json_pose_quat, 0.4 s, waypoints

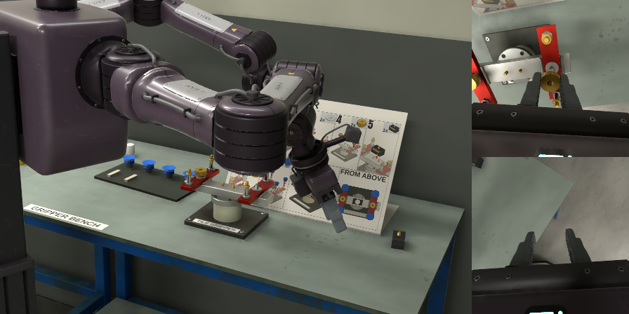R 389 -407 182, 37 -21 -91, -49 -87 0, 44. L 491 -74 151, 0 0 -100, 18 -98 0, 26. Base. Camera -486 -1145 714, 61 71 -35, 77 -64 3
{"right": {"position": [0.389, -0.407, 0.182], "rotation": [0.055, 0.945, -0.246, 0.210], "gripper": 0.044}, "left": {"position": [0.491, -0.074, 0.151], "rotation": [0.002, -0.996, -0.089, 0.001], "gripper": 0.026}, "base": [0.000, 0.000, 0.000]}

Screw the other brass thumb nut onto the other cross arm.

{"right": {"position": [0.389, -0.405, 0.183], "rotation": [0.056, 0.945, -0.245, 0.210]}, "left": {"position": [0.493, -0.076, 0.134], "rotation": [-0.002, -0.994, -0.107, 0.001], "gripper": 0.000}}
